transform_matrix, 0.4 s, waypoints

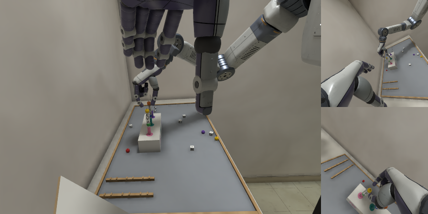R 560 -190 198, -2 9 -100, 98 21 0, 13, tips 15 28 124, 15 67 125, 7 44 70, -10 41 61, -21 39 56. L 479 151 363, 11 -23 -97, -40 88 -26, 96, tips 15 12 123, 21 -106 124, 4 -106 125, -13 -107 122, -28 -104 102. Base. Camera 493 349 408, 3 -92 -39, -100 -1 -7
right matrix: -0.209 0.978 -0.023 0.560 0.974 0.210 0.090 -0.190 0.092 -0.004 -0.996 0.198; gripper: 0.013; thumb: 0.015 0.028 0.124; index: 0.015 0.067 0.125; middle: 0.007 0.044 0.070; ring: -0.010 0.041 0.061; little: -0.021 0.039 0.056
left matrix: -0.910 -0.399 0.109 0.479 -0.414 0.880 -0.232 0.151 -0.003 -0.257 -0.967 0.363; gripper: 0.096; thumb: 0.015 0.012 0.123; index: 0.021 -0.106 0.124; middle: 0.004 -0.106 0.125; ring: -0.013 -0.107 0.122; little: -0.028 -0.104 0.102
base: 0.000 0.000 0.000

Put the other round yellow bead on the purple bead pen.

right matrix: 0.055 0.998 -0.021 0.518 0.990 -0.052 0.128 -0.191 0.127 -0.028 -0.992 0.210; thumb: 0.015 0.028 0.125; index: 0.015 0.066 0.125; middle: 0.007 0.044 0.073; ring: -0.010 0.040 0.065; little: -0.021 0.039 0.059
left matrix: -0.910 -0.399 0.109 0.479 -0.414 0.880 -0.233 0.151 -0.003 -0.257 -0.966 0.363
